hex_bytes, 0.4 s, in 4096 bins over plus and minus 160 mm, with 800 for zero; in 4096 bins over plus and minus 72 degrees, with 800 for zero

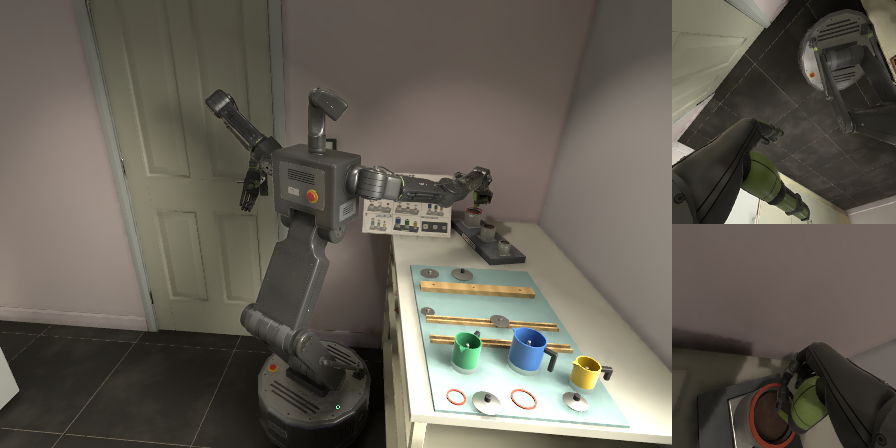R 665 690 1677, 0 100 1, 57 0 82, 0, tips 18 38 106, 19 52 108, 6 44 65, -10 42 58, -22 41 52. L -369 623 1581, -21 30 -93, 9 -94 -32, 96, tips 15 12 123, 21 -106 124, 4 -106 125, -13 -107 122, -28 -104 102. Base. Camera 785, 1 42 91, 100 -2 0

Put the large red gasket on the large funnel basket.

8007F180A800800800FFD7FB7F380780480980D800800800800800800800800800800800800800800800000800800800800800800800800800800800800800800800800800800
